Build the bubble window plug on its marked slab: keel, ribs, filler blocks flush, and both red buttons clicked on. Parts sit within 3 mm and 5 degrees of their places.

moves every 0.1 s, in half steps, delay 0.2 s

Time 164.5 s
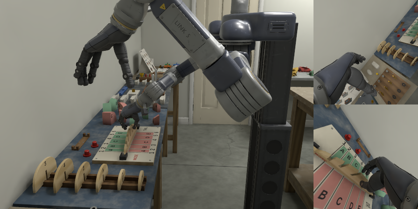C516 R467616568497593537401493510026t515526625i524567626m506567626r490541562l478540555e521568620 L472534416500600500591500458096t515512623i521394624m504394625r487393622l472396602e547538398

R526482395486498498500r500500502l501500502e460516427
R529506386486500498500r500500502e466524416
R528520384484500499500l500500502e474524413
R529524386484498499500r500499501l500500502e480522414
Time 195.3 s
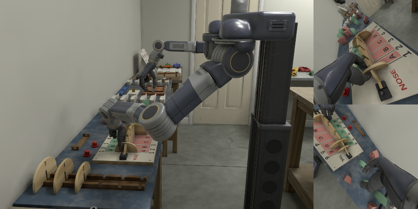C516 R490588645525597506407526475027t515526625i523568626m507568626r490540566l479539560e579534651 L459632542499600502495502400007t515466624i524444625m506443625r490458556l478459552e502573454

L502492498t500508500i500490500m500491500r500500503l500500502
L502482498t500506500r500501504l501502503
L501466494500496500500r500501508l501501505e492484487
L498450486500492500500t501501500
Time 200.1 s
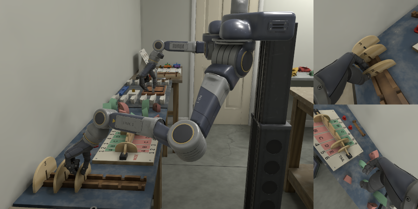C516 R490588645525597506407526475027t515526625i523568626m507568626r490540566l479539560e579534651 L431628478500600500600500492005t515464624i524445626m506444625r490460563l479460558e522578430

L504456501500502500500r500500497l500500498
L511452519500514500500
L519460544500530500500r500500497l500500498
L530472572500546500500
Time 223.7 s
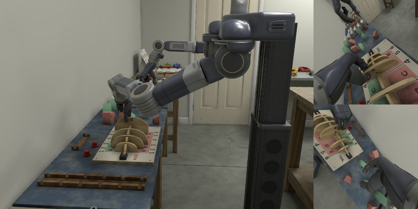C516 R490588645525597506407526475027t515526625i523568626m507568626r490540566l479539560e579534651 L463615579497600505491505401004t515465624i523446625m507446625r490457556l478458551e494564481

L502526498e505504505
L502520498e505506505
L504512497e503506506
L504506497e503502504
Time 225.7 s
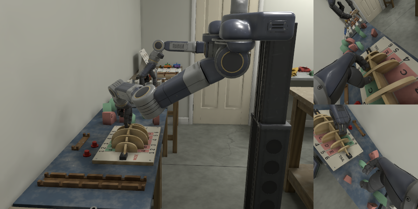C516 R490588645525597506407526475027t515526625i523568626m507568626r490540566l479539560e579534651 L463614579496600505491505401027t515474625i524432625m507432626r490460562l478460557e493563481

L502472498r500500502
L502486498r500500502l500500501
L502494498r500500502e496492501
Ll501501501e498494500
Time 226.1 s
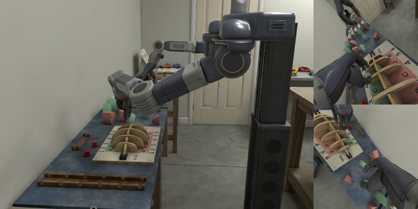C516 R490588645525597506407526475027t515526625i523568626m507568626r490540566l479539560e579534651 L463608579496600505491505401027t515474625i524432625m506432626r490460564l478460558e492560480

hold
hold
B501497500
B502491500
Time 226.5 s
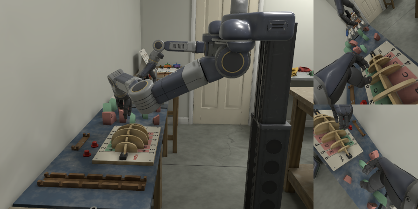C516 R490588645525597506407526475027t515526625i523568626m507568626r490540566l479539560e579534651 L463608579497600505491505401027t515474625i524432625m506432626r490460566l479461560e492560480

B504483500
B507476500
B509470500
B510464500
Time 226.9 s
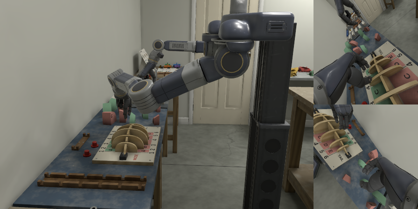C516 R489588651525597507407526475027t515526625i523568626m507568626r490540566l479539560e577534657 L462607585496600505491505401027t515474625i524432625m506432626r490460566l479461560e490560487

B511459500
B513455500
B514451500
B515447500
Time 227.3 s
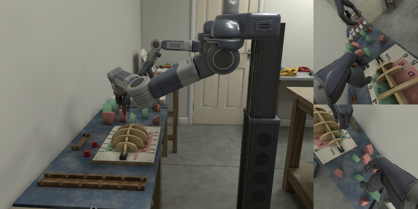C516 R486588667525597507407526475027t515526625i523568626m507568626r490540566l479539560e574534675 L459608601497600505491505401027t515474625i524432625m506432626r490460566l479461560e487560505

B516444500
B516442500
B517441500
B517441500
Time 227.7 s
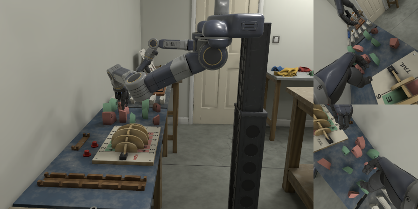C516 R481588691525597507407526475027t515526625i523568626m507568626r490540566l479539560e569534700 L454608625497600505491505401027t515474625i524432625m506432626r490460566l479461560e482560530

B517441500
B516442500
B516444500
B515446500
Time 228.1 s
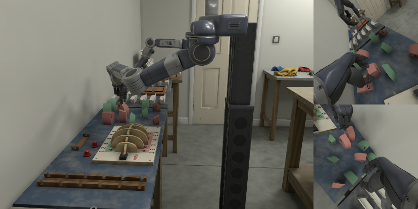C516 R476588718525597506407526475027t515526625i523568626m507568626r490540566l479539560e564534726 L449608651497600505491505401027t515474625i524432625m506432626r490460566l479461560e477560556

B514450500
B513454500
B512459500
B510464500
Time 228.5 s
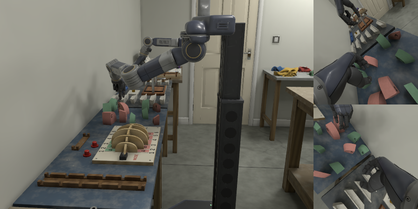C516 R471588742525597506407526475027t515526625i523568626m507568626r490540566l479539560e559534749 L444608675497600505491505401027t515474625i524432625m506432626r490460566l479461560e472560578

B508470500
B507476500
B505482500
B503489500
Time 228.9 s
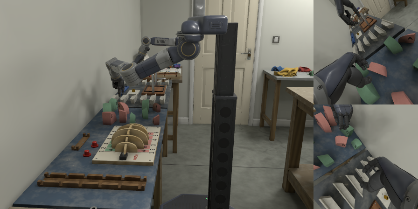C516 R468588757525597506407526475027t515526625i523568626m507568626r490540566l479539560e557534763 L441608691497600505491505401027t515474625i524432625m506432626r490460566l479461560e470560592

hold
hold
hold
hold
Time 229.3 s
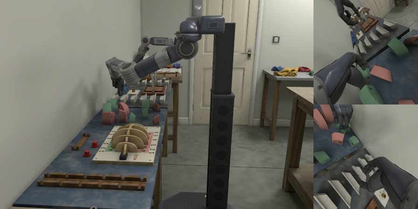C516 R468588761525597506407526475027t515526625i523568626m507568626r490540566l479539560e556534766 L440608695497600505491505401027t515474625i524432625m506432626r490460566l479461560e469560595

hold
hold
hold
hold
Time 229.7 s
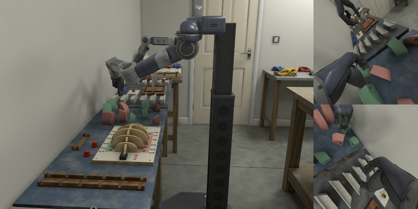C516 R468588761525597506407526475027t515526625i523568626m507568626r490540566l479539560e556534766 L440608694497600505491505401027t515474625i524432625m506432626r490460566l479461560e469560596

hold
hold
L499500496500490500500t500504500i500496500m500497500
L493502493500476500500t500512500i500488500m500488500
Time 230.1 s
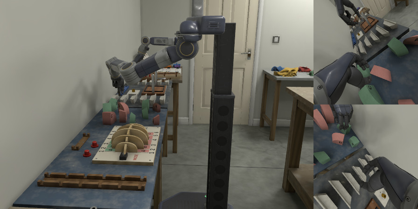C516 R468588761525597506407526475027t515526625i523568626m507568626r490540566l479539560e556534766 L440608694496600505491505401027t515474625i524432625m506432626r490460566l479461560e469560595

L486506486500456498500t500520500i500480500m500480500
L481510481498440498500t500517500
L478510477498432498500
L476510477500428498500
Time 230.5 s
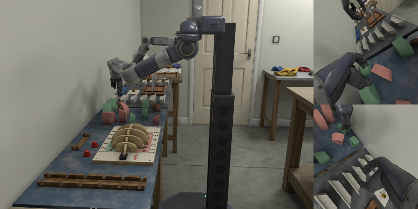C516 R468588761525597506407526475027t515526625i523568626m507568626r490540566l479539560e556534766 L438609692496600504515504401057t515489625i524417626m506417626r490460566l479461560e469561591

L475512480500426498500e501502504
L475512480500424498500e502502516
L475510480500424498500e504506528
L474512478500426498500e506506536
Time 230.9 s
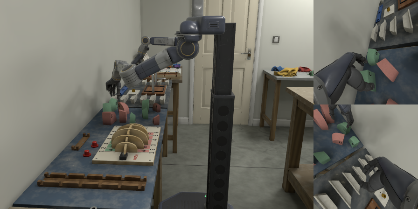C516 R468588761525597506407526475027t515526625i523568626m507568626r490540566l479539560e556534766 L432612688497600501564502423069t515495625i524412625m506412626r490460566l479461560e470562591

L474512478500426498500e507504543
L474510478502426498500e508500549
L476512477502428498500e508496553
L476510479500434498500e508490553
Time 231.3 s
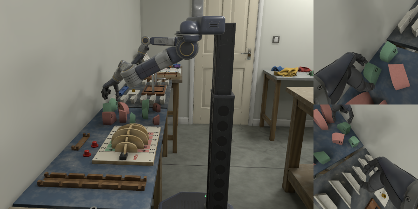C516 R468588761525597506407526475027t515526625i523568626m507568626r490540566l479539560e556534766 L426614683499600500595501469069t515495625i524412625m506412626r490460566l479461560e471563599

L483506484500450500500
L492502489500470500500
L497502492500486500500
L499500496500494500500
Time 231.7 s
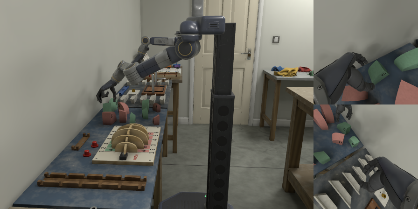C516 R468588761525597506407526475027t515526625i523568626m507568626r490540566l479539560e556534766 L421617680500600500599500512069t515495625i524412625m506412626r490460566l479461560e473562608

hold
hold
hold
L502506498
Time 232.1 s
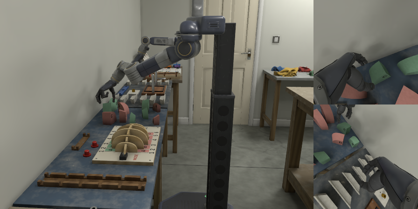C516 R468588761525597507407526475027t515526625i523568626m507568626r490540566l479539560e556534766 L421617679500600500599500517069t515495625i524412625m506412626r490460566l479461560e473561609

L502516498
L502530498
L501542496
L499548496
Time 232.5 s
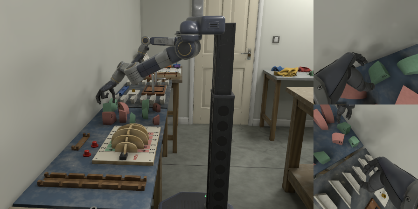C516 R468588761525597506407526475027t515526625i523568626m507568626r490540566l479539560e556534766 L421619680500600500599500516069t515495625i524412625m506412626r490460566l479461560e474563609

L500546498
L500534498
L502520498
L502508498
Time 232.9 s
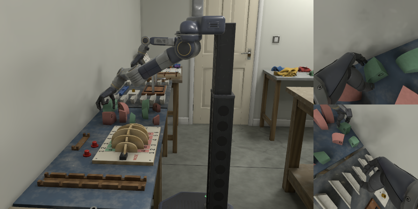C516 R468588761525597506407526475027t515526625i523568626m507568626r490540566l479539560e556534766 L420630680501600500599500516069t515495625i524412625m506412626r490460566l479461560e476566611

hold
L502498498
hold
Lt500497500i500504500m500504500
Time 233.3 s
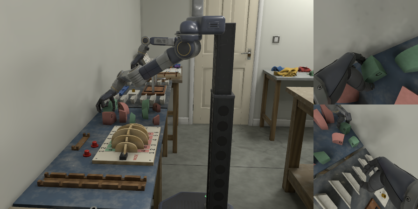C516 R468588761525597506407526475027t515526625i523568626m507568626r490540566l479539560e556534766 L420632680500600500599500516069t515495625i524412625m506412626r490460566l479461560e477566611

Lt500496500i500505500m500505500
Lt500496500i500505500m500505500
Lt500496500i500505500m500505500
Lt500496500i500505500m500505500
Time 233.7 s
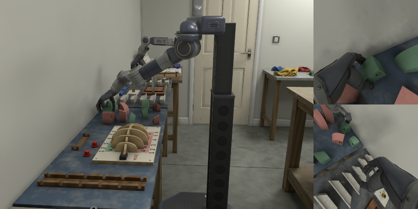C516 R468588761525597506407526475027t515526625i523568626m507568626r490540566l479539560e556534766 L420632680500600500599500516061t515492625i524416625m506416626r490460566l479461560e477566611

Lt500496500i500505500m500506500
Lt500496500i500505500m500506500
Lt500496500i500505500m500506500
Lt500501500i500502500m500501500
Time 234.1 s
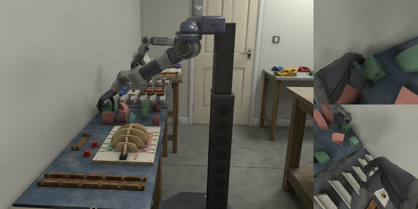C516 R468588761525597506407526475027t515526625i523568626m507568626r490540566l479539560e556534766 L420632680500600500599500516051t515488625i524422625m506422626r490460566l479461560e477566611

Lt500496500m500502499
Lt500490499i500502499m500503498r500500498l500500498
Lt500486498i499504499m500505498r500500497
L502496498t501488499l501500497
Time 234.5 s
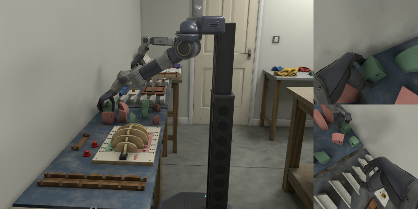C516 R468588761525597506407526475027t515526625i523568626m507568626r490540566l479539560e556534766 L420632680500600500599500516050t515488625i524423625m506423625r490460565l479461559e477566611

L502486498t501488499i499507500m500508499r500500497
L503472495r500500497l501499497
L505450483502506500500e481488469
L509430466502514500500i500506499r500500497l500500498
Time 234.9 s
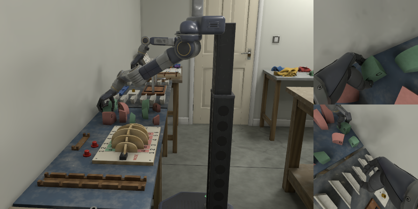C516 R468588761525597506407526475027t515526625i523568626m507568626r490540566l479539560e556534766 L420630680500600500599500516048t515487624i523423625m506424625r491460562l480461556e476566611

L513422439500528500500l500500498
L519424414500540500500r499499497l500500498
L524428395500548500500e497502355
L528434384500554500500m500506498l500499498e514496346
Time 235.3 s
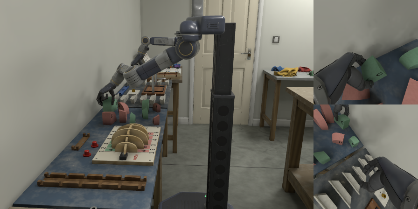C516 R468588761525597506407526475027t515526625i523568626m507568626r490540566l479539560e556534766 L422616670500600500600500501048t515487625i524424626m506424626r491460559l479460553e472566590

L530454380500558500500e535496349
L530476380500560498500r500499499l500499499e554500358
L528492382500558498500e570500369
L528500382500558500500e579494384
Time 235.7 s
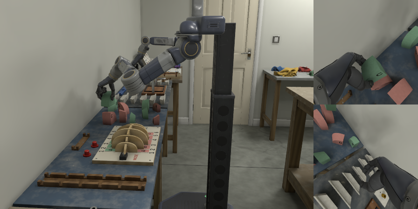C516 R468588761525597506407526475027t515526625i523568626m507568626r490540566l479539560e556534766 L428604642500600500590500456048t515487625i524424626m506424625r490459557l479459551e479565557

L528504380500558500500t500488499m500506499r500499499l500499499e583488398
L528504380502558498500e580484415
L528504380502558498500
L525504379500558500500
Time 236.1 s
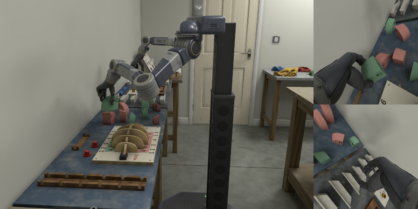C516 R468588761525597506407526475027t515526625i523568626m507568626r490540566l479539560e556534766 L434604620499600500567500426048t515487625i524424626m506424625r490458556l478459551e497563534

L526504381500558500500
L526504381500558498500
L524502385502556498500
L524502393502552500500e510480484
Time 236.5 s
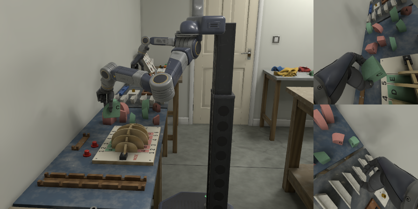C516 R468588760525597506407526475027t515526625i523568626m507568626r490540566l479539560e556534766 L439605594499600500530500404048t515487625i524424626m506424625r490458556l478458550e509562526

L519502418500540500500
L512502447500526498500
L506500473500514498500
L504500489
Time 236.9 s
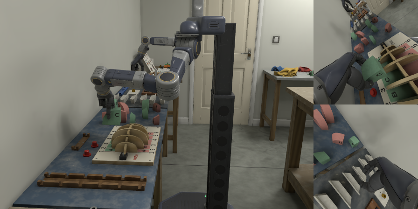C516 R468588760525597507407526475027t515526625i523568626m507568626r490540566l479539560e556534766 L444606574499600501496501400048t515487625i524424625m506424625r490458556l478458550e511559523

hold
hold
L502500500497500496500
L500502500497500494500
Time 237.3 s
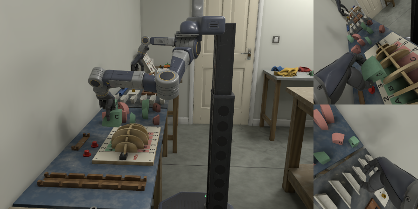C516 R468588761525597507407526475027t515526625i523568626m507568626r490540566l479539560e556534766 L444606572500600501492501400048t515487625i524424625m506424625r490458556l478458550e511559523

L500506502499500494500
L503512504499500492500
L503520504
L502528502
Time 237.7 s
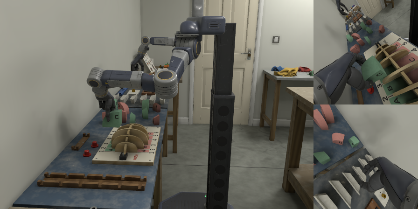C516 R468588760525597507407526475027t515526625i523568626m507568626r490540566l479539560e556534766 L444608572505600499492500400048t515487625i524424625m506424625r490458556l478458550e509559524

L502534500
L502536498e499510506
L502540500e499510506
L502544500e500516510
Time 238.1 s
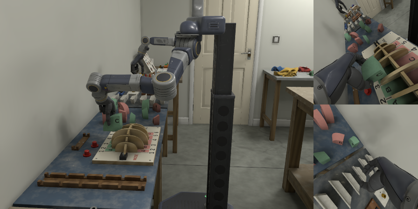C516 R468588760525597507407526475027t515526625i523568626m507568626r490540566l479539560e556534766 L444614572506600499492499400048t515487625i524424625m506424625r490458556l478458550e509561526

L502544500e498516511
L502540500
L502528500
L502518500
